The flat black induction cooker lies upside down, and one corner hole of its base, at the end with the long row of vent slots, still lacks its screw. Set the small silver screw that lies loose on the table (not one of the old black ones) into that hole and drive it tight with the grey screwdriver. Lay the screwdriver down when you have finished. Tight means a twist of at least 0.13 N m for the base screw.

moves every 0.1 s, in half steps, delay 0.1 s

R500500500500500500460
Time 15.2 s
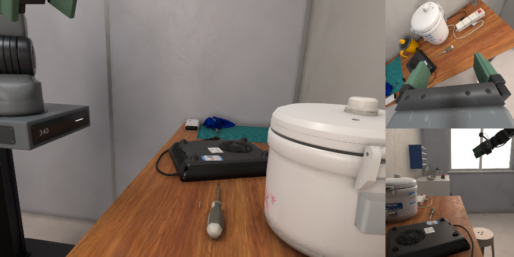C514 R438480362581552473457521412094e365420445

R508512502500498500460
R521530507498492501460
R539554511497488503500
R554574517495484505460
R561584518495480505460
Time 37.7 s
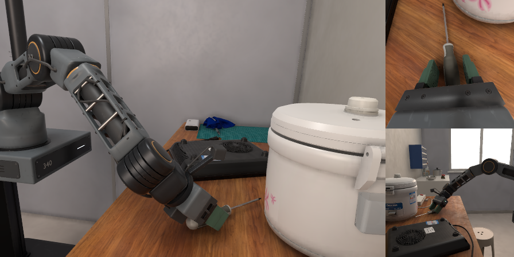C514 R512574365562568539553500415052e425499394

R500500502500500500460
hold
R500500500500500500460
R500500500500500500460
hold
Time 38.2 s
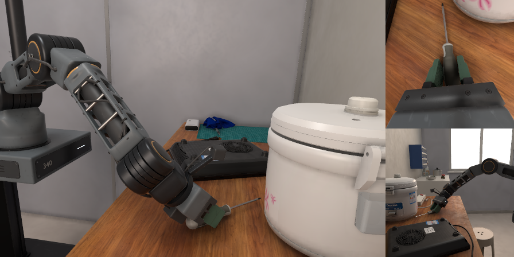C514 R512574365562568539553500415032e425499394

hold
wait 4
R498478500
R492458498500504500500
R468460495500516500500
R442482495500526500500
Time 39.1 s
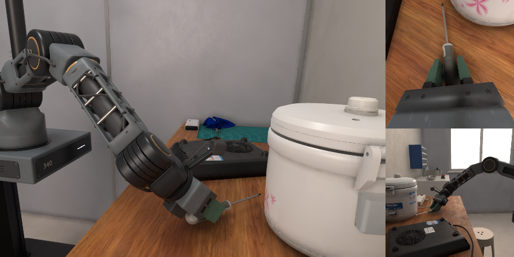C514 R510569365563568537551500414031e422492395

R426494493500532500500
R420498492500536502500
R417500493500538502500
R415500493500538502500
R415500493501536502500
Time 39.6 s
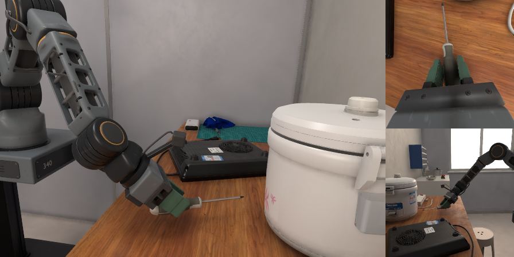C514 R490568363572568515521500402031e411474399

R415502493501536502500
R417502493500536502500
R423504495500534502500
R444516495500526500500
R466532496500516500500
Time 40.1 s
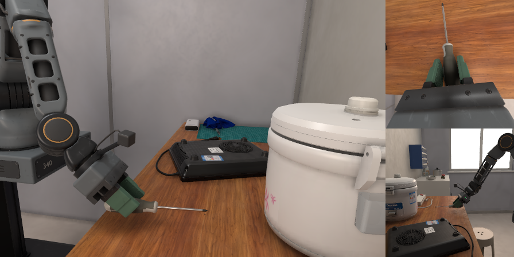C514 R470568361573568492489500401031e402465402

R486534499
R496524499500502500514
R500512500
hold
hold
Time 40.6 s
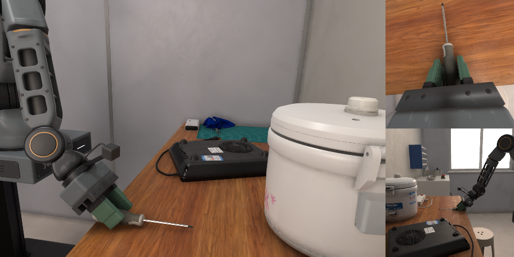C514 R467574361573568488484500401031e404467400

hold
hold
hold
hold
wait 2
R500498500499500494500
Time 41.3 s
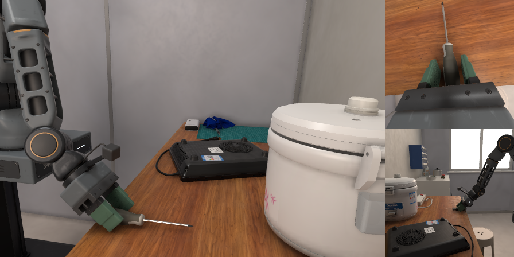C514 R467574361572568489485500401045e404468400

R500498500497500485500
R498500500495500476500
R498498500495500470500
R496498499496500466500
R498498500494500464500
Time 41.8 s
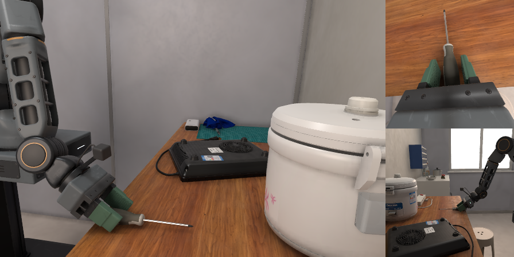C514 R467574361584553487485500401045e404471395

R496498501494500464500
R496498501494500464500
R494498501494500464500
R496500501494500466500
R496500501493500468500
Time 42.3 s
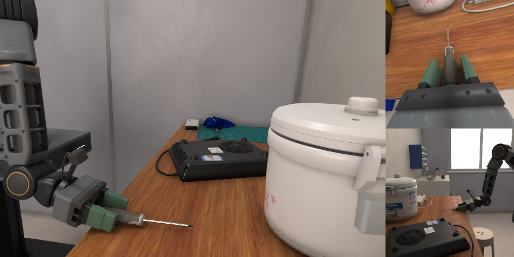C514 R465573361596523485485500401045e406482387

R496500501495500468500
R496500499498500475500
R498500500498500483500
hold
R500502500499500498500
